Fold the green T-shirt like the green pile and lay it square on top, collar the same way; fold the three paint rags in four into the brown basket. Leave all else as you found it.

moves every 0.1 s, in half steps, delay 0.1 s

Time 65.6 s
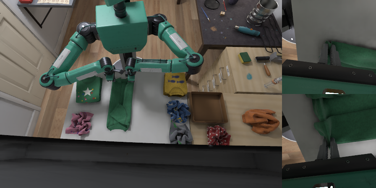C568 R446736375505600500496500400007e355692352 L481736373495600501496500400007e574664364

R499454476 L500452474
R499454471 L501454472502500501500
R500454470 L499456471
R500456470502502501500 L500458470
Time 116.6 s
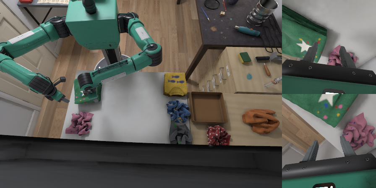C568 R376705324504600501582497442052e296657375 L425705327489599501535505406052e515649368

R500498470499468502500 L504498469499488502500
R500496470497468501500 L501498470502488501500
R499498471497470501495 L501498470502486501495
R498498473498470504500 L502500473501486503500e489502495
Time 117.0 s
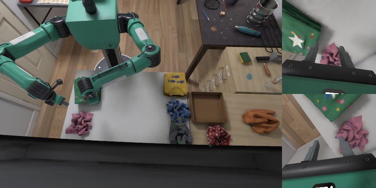C568 R376705317503600501593498463047e299657372 L426704320488599501543506410047e513650367

R502498475498468504500 L504500474501488503500
R504498476499468502500 L504498476501488503500
R501498477499470502497 L503498477501488503497
R501498481499476502500 L502498484499490502507
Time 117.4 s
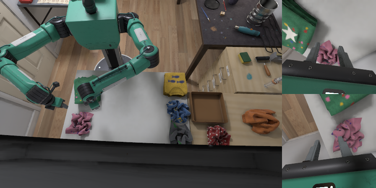C568 R376705311501600501599499486044e303657369 L426705314486599501551508415044e511650366

R502498490499484502500 L501498492500494500500
R502498496 L502498496
R500498500498498499500
hold
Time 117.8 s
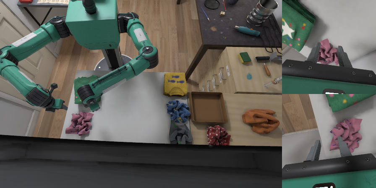C568 R376705309500600501600500496044e305658368 L426705312485599501555509417044e510651366

hold
hold
hold
R489494511499500497500 L490506498498502499503
R477492519500500494500 L478518495499506497493
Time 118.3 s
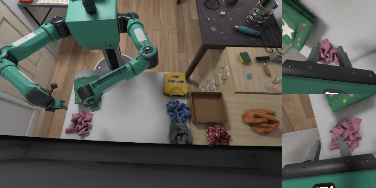C568 R376705309500600500600500496044e304658368 L426705312485599501554509417044e510651366

R466490525501500487500 L466532493499510493500
R460488529500500485500 L460540488497512490494
R458488533498500484500 L458548487497514490500e438522483
R462490534498500484500 L461548489497514492497e441524485
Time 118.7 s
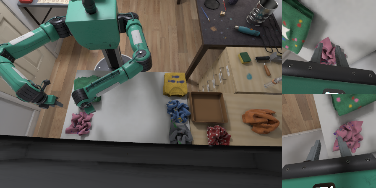C568 R368703314510600500599490496044e295660375 L419712309491600501548505413033e501654363

R467492534501500483500 L467550491497512492500e445528486
R469494533501500483500 L469552492499510493500e444530488
R469498533500500485500 L469554492499506493500e445532491
R472498532499500487500 L473556493498502495500e453530494
